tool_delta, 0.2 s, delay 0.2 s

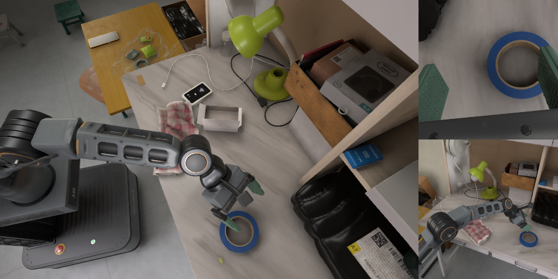R 72 582 112, 59 66 -45, -61 0 -79, 94. Camera 692, -2 89 46, 100 2 0

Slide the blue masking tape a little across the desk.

done
